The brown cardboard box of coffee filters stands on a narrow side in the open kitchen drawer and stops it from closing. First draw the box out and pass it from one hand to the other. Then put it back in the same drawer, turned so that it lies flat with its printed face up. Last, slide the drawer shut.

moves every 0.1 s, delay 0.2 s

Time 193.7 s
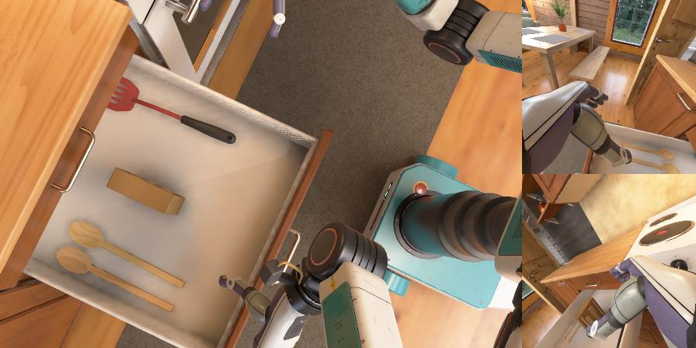C585 R492687328467534412406490532093t515490622i521603619m504605623r487605619l472601598e592724337 L489683213428569503498494600093t515510622i521397619m504395623r487394619l472399598e533593185

hold
R500501498501500501500t500504500i500497501m500496500r500496500l500498501
R500502495503499502500t500507500i500494502m500493500r500493500l500495503
R498505490506499503500t500510500i500491503m500490500r500490500l500493504
R497508485509498505500t500510500i500490503m500489500r500490500l500494503 L501499500
R496510480512497507500t500511500i500489502m500489500r500489500l501493503e506504498
R495512476514497509500t500503500i500499500m500499500r500495500e509502504
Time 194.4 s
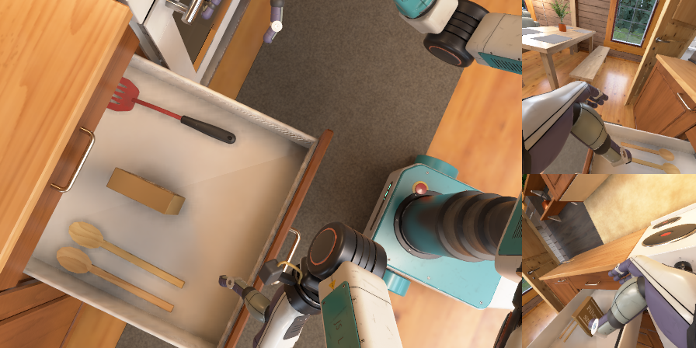C585 R492689325467539414406484530083t515499622i521596621m504597623r488596620l472596602e592724336 L489684213428569503498494600093t515510622i521397619m504395623r487394619l472399598e533593185

R495513473515497509500t500509500i500496501m500498500r500496500l500495502
R495512471516496509500t500499500i500497500m500498500r500500499l500499500
R494510469516496508500t500502500m500495500r500497500l500498501
R494509469516496508500t500498500i500498500m500499500r500498500
R494509469516495508500t500508500i500495501m500498500e497499500
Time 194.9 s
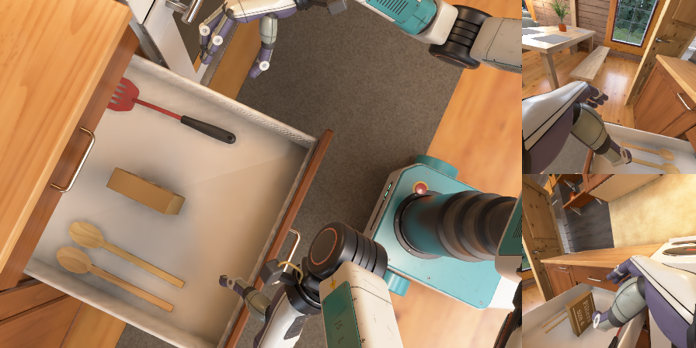C585 R489697310464556425409462515066t515507622i521587623m504589623r488589619l472589604e595726335 L489683213428569503498494600093t515510622i521397619m504395623r487394619l472399598e533593185

R494508469516495507500t500500499i500499500l500501500e497495507
R493508470516495507500t500501500i500499500m500499500l500499500e494495504
R493508471516495507500t500506500i500497500m500498500
R493507471516495506500t501514499i500493500m500496500l500499500
R493506471516495506500t501516498i500492500m500495499
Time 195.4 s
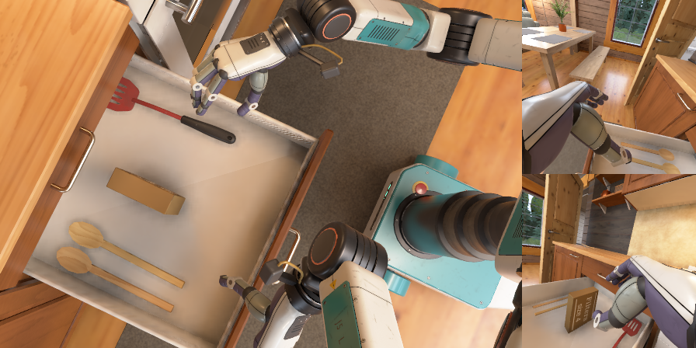C585 R485703294461572442415448493061t515509622i521584623m504587623r488587620l472588605e592725334 L489683213428569503498494600093t515510622i521397619m504395623r487394619l472399598e533593185

R493506471516495506500t500493500i500505500m500501500e487490505
R493507473516494506500t499488501e486487507
R492507476516494505500e484486506
R492507475517494505500e482484506
R492507476517495505500e483486501
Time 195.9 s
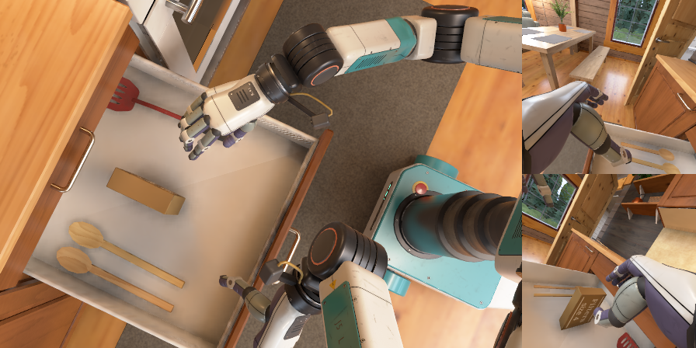C585 R480707279457582462423445467058t515512622i521585623m504585623r488587620l472587605e585721334 L489683213428569503498494600093t515510622i521397619m504395623r487394619l472399598e533593185

R492507478516495505500e483490494
R492507479516494505500
R492508481517494504500
R492508482517494504500
R492508483516494505500
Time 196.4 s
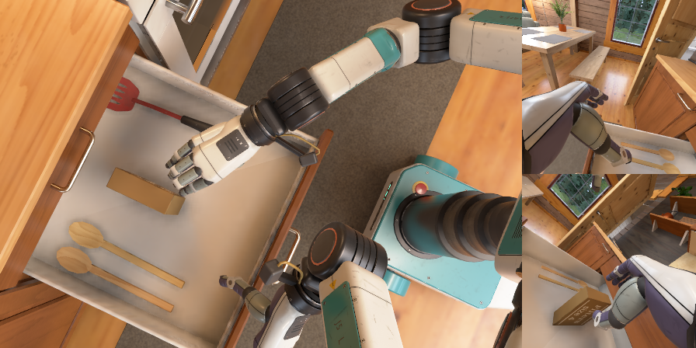C585 R475712267452587485433453442061t515509622i521586623m504586623r488587620l472587605e575714333 L489683213428569503498494600093t515510622i521397619m504395623r487394619l472399598e533593185

R492508484516494505500
R492509485517494504500
R492509487517495504500
R492509488517495504500
R491510489517494504500
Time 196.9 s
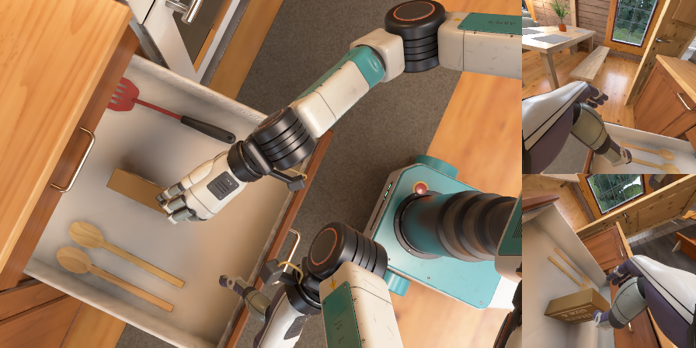C585 R470717259445583508445471422062t515509622i521586623m504586623r488587620l472587605e567708328 L489683213428569503498494600093t515510622i521397619m504395623r487394619l472399598e533593185

R491510489517494505500
R492510491515495504500
R494509493513495503500
R495506495510496503500
R497504497506498502500e494492498
